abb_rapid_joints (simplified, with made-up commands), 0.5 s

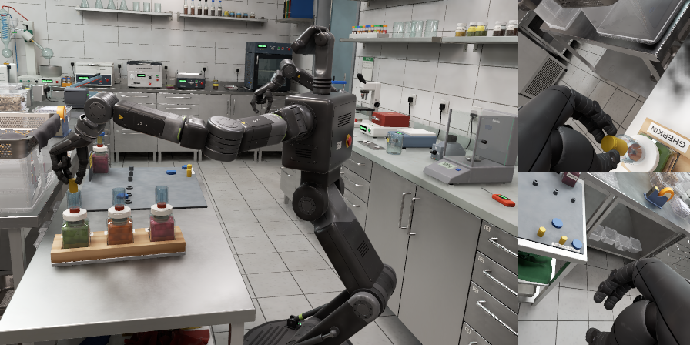R joints 81 80 -51 119 -92 83 -155, 397 -336 304, 0 0 -100, 97 25 0, 30, tips 15 25 125, 24 69 126, 6 69 125, -10 40 66, -21 39 60. L joints 66 87 -49 60 88 -68 -13, 401 722 227, -1 1 -100, -96 -27 1, 14, tips 15 -31 125, 25 -60 126, 7 -60 126, -10 -41 61, -22 -40 55. Torso joints 336. Base. Camera -565 1532 585, 44 -86 -26, -88 -47 5
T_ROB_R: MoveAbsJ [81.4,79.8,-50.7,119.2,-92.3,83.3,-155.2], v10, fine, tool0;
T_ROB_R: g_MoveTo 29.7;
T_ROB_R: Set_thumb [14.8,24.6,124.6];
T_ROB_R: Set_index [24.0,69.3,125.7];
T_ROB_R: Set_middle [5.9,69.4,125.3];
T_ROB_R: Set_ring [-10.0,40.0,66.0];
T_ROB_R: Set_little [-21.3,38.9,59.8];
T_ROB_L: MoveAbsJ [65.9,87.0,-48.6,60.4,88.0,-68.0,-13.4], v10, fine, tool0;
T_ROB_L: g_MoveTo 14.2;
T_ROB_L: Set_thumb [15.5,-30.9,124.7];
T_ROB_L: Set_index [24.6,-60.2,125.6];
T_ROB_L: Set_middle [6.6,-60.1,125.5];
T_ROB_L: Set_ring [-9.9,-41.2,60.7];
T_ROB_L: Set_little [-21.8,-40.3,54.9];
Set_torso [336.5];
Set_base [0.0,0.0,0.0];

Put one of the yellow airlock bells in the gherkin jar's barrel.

T_ROB_R: g_MoveTo 30.1;
T_ROB_R: Set_thumb [15.0,24.3,125.0];
T_ROB_R: Set_index [24.0,69.4,125.7];
T_ROB_R: Set_middle [5.8,69.5,125.4];
T_ROB_R: Set_ring [-10.3,40.8,65.3];
T_ROB_R: Set_little [-21.0,38.9,59.9];
T_ROB_L: MoveAbsJ [62.6,88.0,-50.6,61.3,91.0,-63.7,-13.3], v50, fine, tool0;
T_ROB_L: g_MoveTo 0.1;
T_ROB_L: Set_thumb [16.0,-37.8,122.9];
T_ROB_L: Set_index [23.7,-57.2,124.8];
T_ROB_L: Set_middle [6.2,-57.0,124.7];
T_ROB_L: Set_ring [-9.9,-40.8,61.0];
T_ROB_L: Set_little [-21.5,-40.3,54.8];
Set_base [0.1,-0.2,0.0];
